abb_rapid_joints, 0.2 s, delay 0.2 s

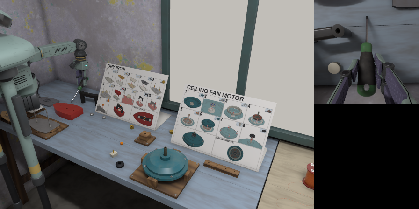R joints -61 103 91 83 75 96 161, 749 191 882, -10 0 -100, 5 100 0, 31. Torso joints 618. Base. Camera -387 -1060 1569, 76 45 -47, 51 -86 -2
MoveAbsJ [-61.3,103.0,91.2,83.0,75.2,95.6,161.0], vmax, fine, tool0;
g_MoveTo 31.4;
Set_torso [618.2];
Set_base [0.0,0.0,0.0];

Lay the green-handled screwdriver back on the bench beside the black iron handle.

MoveAbsJ [-61.1,98.6,93.6,83.8,80.8,87.6,160.5], vmax, fine, tool0;
g_MoveTo 27.9;
